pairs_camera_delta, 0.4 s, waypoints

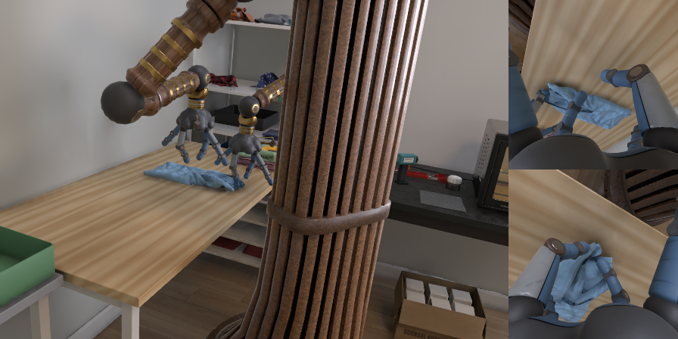R -47 26 1780, -10 94 32, -65 18 -74, 26, tips 0 -23 179, 146 0 158, 0 23 178, -145 0 158. L -218 -45 1581, -10 94 31, -58 20 -79, 42, tips 0 31 179, 146 0 157, 0 -30 179, -146 0 157. Base. Camera 1427, 9 -94 -32

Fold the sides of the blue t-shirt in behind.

R: position x=-3 y=+24 z=+6 rotation rx=+0.1 ry=-0.1 rz=+0.1 grip=+1 thumb thumb_x=+0 thumb_y=+0 thumb_z=+0 index index_x=+1 index_y=+0 index_z=-1 middle middle_x=+0 middle_y=+0 middle_z=+0 ring ring_x=+0 ring_y=+0 ring_z=-1 | L: position x=+0 y=+0 z=+0 grip=+1 index index_x=+0 index_y=+0 index_z=+0 middle middle_x=+0 middle_y=+1 middle_z=+0 ring ring_x=+0 ring_y=+0 ring_z=+0 | base forward=+0 left=+0 turn_left=+0.0
